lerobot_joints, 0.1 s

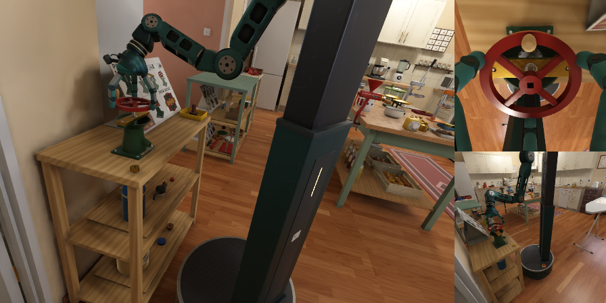R joints -36 15 96 32 -87 129, 383 296 184, 0 0 -100, 6 -100 0, 122, tips 0 -69 154, 60 35 153, -60 35 153. Torso joints 829. Base. Camera -400 632 438, 62 -66 -43, -67 -73 15
{"j1.pos": -36.5, "j2.pos": 15.3, "j3.pos": 96.0, "j4.pos": 32.3, "j5.pos": -87.1, "j6.pos": 128.5, "grip.pos": 83, "thumb_x.pos": 0.0, "thumb_y.pos": -69.0, "thumb_z.pos": 153.9, "index_x.pos": 60.2, "index_y.pos": 34.7, "index_z.pos": 152.6, "middle_x.pos": -60.0, "middle_y.pos": 34.7, "middle_z.pos": 152.7, "t1.pos": 828.7, "forward.pos": 0.0, "left.pos": 0.0, "turn_left.pos": 0.0}

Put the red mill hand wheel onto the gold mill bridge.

{"j1.pos": -36.4, "j2.pos": 15.0, "j3.pos": 95.4, "j4.pos": 32.3, "j5.pos": -86.4, "j6.pos": 128.0, "grip.pos": 72, "thumb_x.pos": 0.0, "thumb_y.pos": -49.0, "thumb_z.pos": 154.5, "index_x.pos": 22.2, "index_y.pos": 14.8, "index_z.pos": 149.6, "middle_x.pos": -22.1, "middle_y.pos": 14.7, "middle_z.pos": 149.7, "t1.pos": 828.8, "forward.pos": 0.1, "left.pos": 0.0, "turn_left.pos": 0.0}
